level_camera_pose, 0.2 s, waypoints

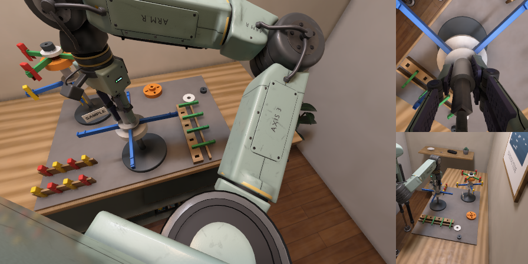R -194 319 294, 0 100 0, -88 0 48, 27. Base. Camera 539, 0 81 59, 100 0 0
R452580324500600500412500548027 B500500500

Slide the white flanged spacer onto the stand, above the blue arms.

R452580324500600500412500548050
